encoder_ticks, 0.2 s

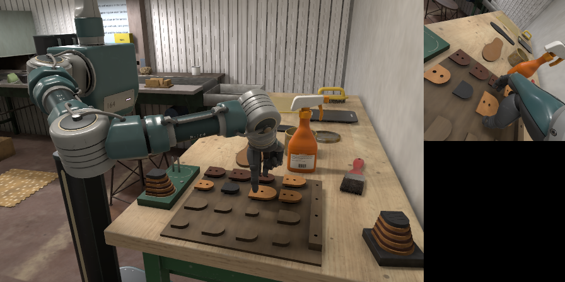R joints 75 33 -74 78 106 -74 -58, 572 -36 954, 1 -1 -100, -13 99 -1, 69, tips 15 5 124, 24 89 125, 6 89 125, -10 40 66, -22 39 60. Torso joints 695. Camera 781 -702 1314, -42 84 -35, 90 44 -3
2906,2427,1209,2938,3258,1204,1391,69,15,5,124,24,89,125,6,89,125,-10,40,66,-22,39,60,695

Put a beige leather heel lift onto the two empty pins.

2889,2428,1207,2937,3251,1216,1381,66,15,7,124,24,87,125,6,87,125,-10,40,66,-21,39,60,695
